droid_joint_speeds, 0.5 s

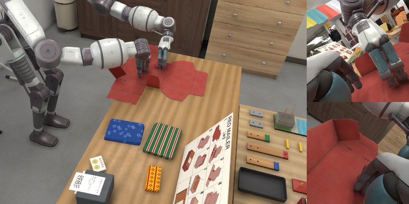R joints 63 24 -54 73 80 -69 -58, 733 -32 22, 0 0 -100, 3 100 0, 44, tips 22 23 153, 30 88 154, 6 88 154. L joints 59 12 -23 51 86 -72 -81, 829 39 48, 8 -44 -89, -16 88 -45, 36, tips 21 -30 153, 30 -86 155, 6 -88 154. Torso joints 524. Base. Camera 1076 -1407 1050, -14 73 -66, 97 25 8

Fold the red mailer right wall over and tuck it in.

[0.00, 0.00, 0.00, 0.00, 0.00, 0.00, 0.00, 0.76, 0.000, 0.004, 0.000, -0.002, -0.002, 0.000, 0.000, -0.002, 0.000, 0.23, 0.03, -0.17, -0.17, -0.14, -0.23, 0.09, 0.80, 0.001, -0.006, 0.000, 0.000, 0.015, 0.000, 0.000, 0.012, 0.000, 0.001, 0.000, 0.000, 0.000]
